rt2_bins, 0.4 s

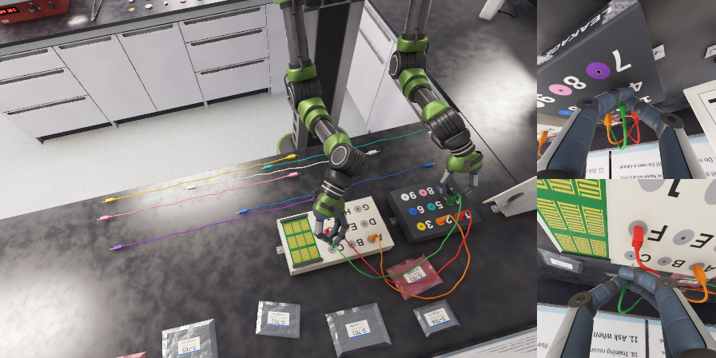R 732 -276 107, 54 -1 -84, -20 97 -15, 0, tips 0 -6 144, 12 -1 143, -12 9 145. L 687 147 74, 52 -14 -84, 50 85 17, 0, tips 0 5 143, 12 1 144, -12 -18 147. Base. Camera 972 -469 920, -51 7 -86, 24 97 -6

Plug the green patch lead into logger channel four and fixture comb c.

0 128 128 128 128 128 128 255 128 128 128 128 128 128 128 128 128 128 127 131 128 128 128 220 128 138 130 128 115 130 128 121 127 128 128 128
